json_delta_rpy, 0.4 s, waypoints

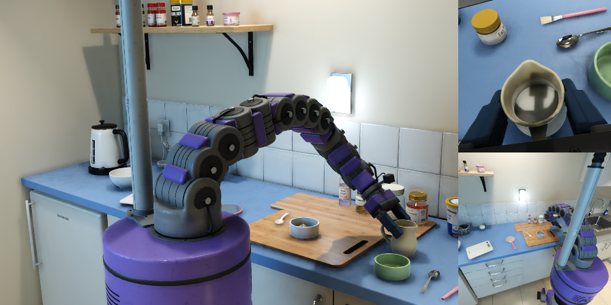R 703 -5 991, 23 -73 -64, -95 -30 0, 64. Base. Camera -443 -1169 1613, 44 87 -24, 89 -46 -3

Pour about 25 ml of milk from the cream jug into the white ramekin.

{"arm": {"position": {"x": -1.6, "y": 0.2, "z": 26.8}, "rotation": {"roll": 0.0, "pitch": 0.1, "yaw": 0.0}, "grip": 0.58}}
